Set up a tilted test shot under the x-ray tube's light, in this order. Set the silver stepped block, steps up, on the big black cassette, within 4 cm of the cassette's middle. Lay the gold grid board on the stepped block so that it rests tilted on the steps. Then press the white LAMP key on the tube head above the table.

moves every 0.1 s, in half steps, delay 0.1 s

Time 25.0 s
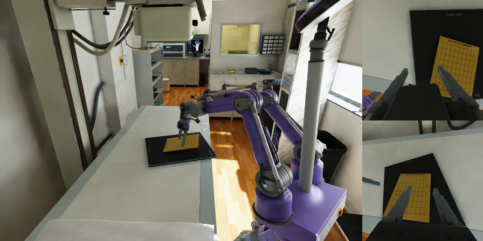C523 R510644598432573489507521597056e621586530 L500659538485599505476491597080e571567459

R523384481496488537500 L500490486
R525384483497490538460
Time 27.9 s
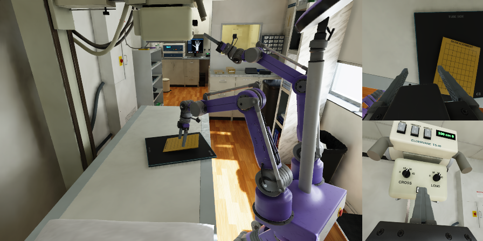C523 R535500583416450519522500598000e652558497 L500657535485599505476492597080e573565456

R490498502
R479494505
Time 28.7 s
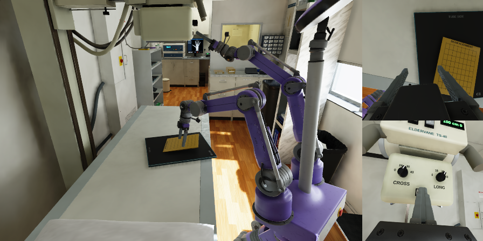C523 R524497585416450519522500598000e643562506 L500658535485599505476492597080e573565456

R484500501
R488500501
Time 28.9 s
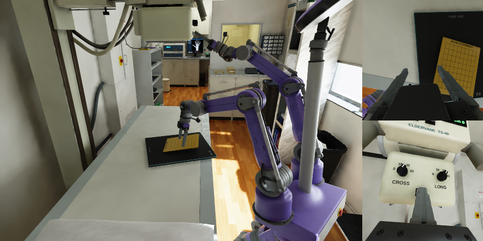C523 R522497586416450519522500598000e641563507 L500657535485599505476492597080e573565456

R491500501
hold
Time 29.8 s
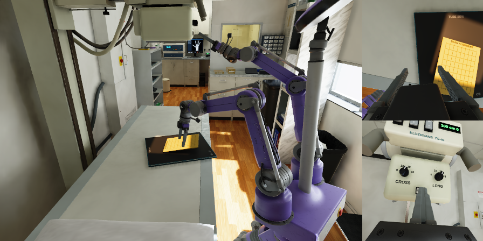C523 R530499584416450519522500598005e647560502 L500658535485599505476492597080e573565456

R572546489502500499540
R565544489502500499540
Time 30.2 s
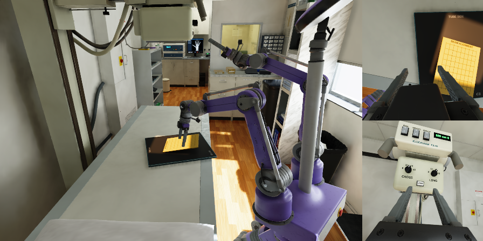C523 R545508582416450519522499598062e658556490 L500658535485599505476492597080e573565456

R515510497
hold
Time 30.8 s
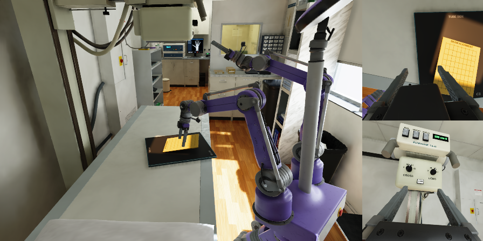C523 R548511581415450519522500598080e661556487 L500657535485599505476492597080e573565456

R500500500
hold
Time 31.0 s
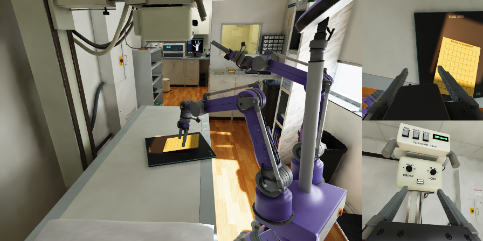C523 R548511581415450519522500598080e661556487 L500657535485599505476492597080e573565456

hold
hold
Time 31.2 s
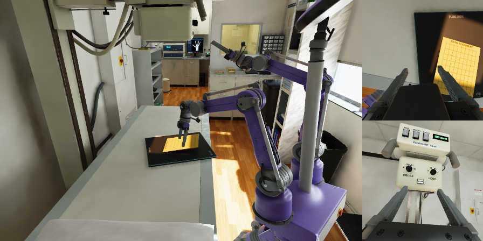C523 R548511581415450519522500598080e661556487 L500657535485599505476492597080e573565456

done
